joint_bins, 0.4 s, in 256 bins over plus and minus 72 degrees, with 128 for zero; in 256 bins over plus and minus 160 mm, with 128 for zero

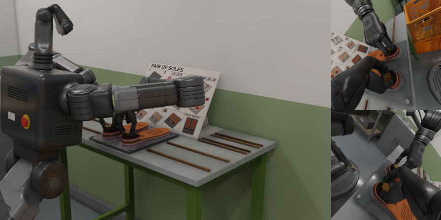R joints 105 48 -102 122 112 -50 -35, 348 -69 65, 0 0 -100, -17 99 0, 19, tips 15 31 123, 24 62 125, 6 67 125, -10 42 56, -22 42 51. L joints 116 46 -114 135 70 -42 37, 353 60 65, 0 0 -100, -48 87 0, 18, tips 20 -30 124, 24 -64 125, 5 -61 124, -10 -43 56, -22 -41 51. Torso joints 216. Base. Camera -689 -1274 582, 70 67 -26, 69 -72 -1

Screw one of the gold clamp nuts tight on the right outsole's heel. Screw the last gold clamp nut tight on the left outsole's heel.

137 131 117 141 97 141 183 8 129 130 128 127 126 127 128 126 128 128 129 127 128 128 128 128 128 128 128 128 128 128 8 127 128 129 128 128 128 128 128 128 128 128 128 127 127 128 128 128 128 128
